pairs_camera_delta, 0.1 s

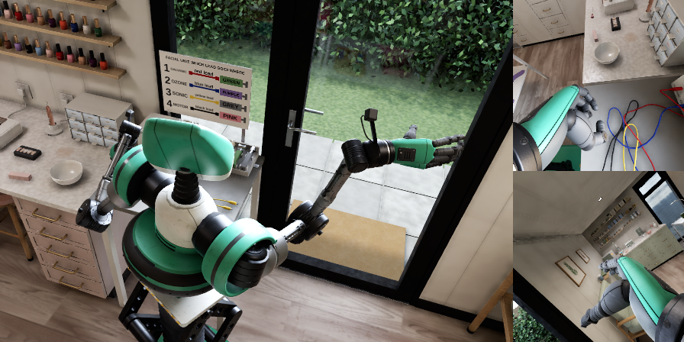R 441 -91 1062, 70 -39 60, 71 31 -63, 96, tips 15 -12 123, 21 106 124, 4 106 125, -13 107 122, -28 104 102. L -513 -43 1736, 22 49 84, 97 -22 -12, 12, tips 17 -28 106, 17 -66 108, 6 -43 74, -10 -40 66, -21 -39 60. Base. Camera 1294, 6 -76 -65

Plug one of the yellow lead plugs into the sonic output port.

R: position x=-4 y=-3 z=+0 rotation rx=-0.1 ry=+0.1 rz=-0.1 | L: position x=-2 y=+0 z=+2 rotation rx=-0.1 ry=+0.1 rz=-0.1 grip=+1 thumb thumb_x=+0 thumb_y=+0 thumb_z=+0 index index_x=+0 index_y=+0 index_z=+0 middle middle_x=+0 middle_y=-1 middle_z=-1 ring ring_x=+0 ring_y=+0 ring_z=+0 little little_x=+0 little_y=+0 little_z=+0 | base forward=+8 left=-29 turn_left=+2.1
